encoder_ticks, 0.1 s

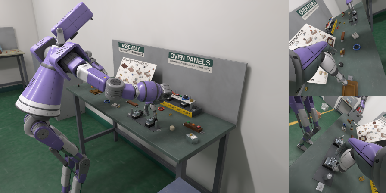R joints 56 67 -32 61 109 -93 -106, 407 -471 872, 1 1 -100, 2 100 1, 37, tips 15 21 124, 24 73 125, 6 73 125, -10 40 66. L joints 54 64 -30 119 83 -68 -20, 430 205 953, 0 0 -100, -50 86 0, 96, tips 15 12 123, 21 -106 124, 4 -106 125, -13 -107 122. Torso joints 446. Base. Camera -411 -1382 1493, 60 71 -37, 76 -65 0
2689,2814,1687,2743,3283,989,839,37,15,21,124,24,73,125,6,73,125,-10,40,66,2660,2771,1710,3407,2996,1273,1818,96,15,12,123,21,-106,124,4,-106,125,-13,-107,122,446,0,0,2048

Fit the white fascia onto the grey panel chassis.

2695,2829,1697,2764,3291,974,861,37,15,20,124,24,73,125,6,73,125,-10,40,66,2660,2771,1710,3407,2996,1273,1818,96,15,12,123,21,-106,124,4,-106,125,-13,-107,122,446,0,0,2048
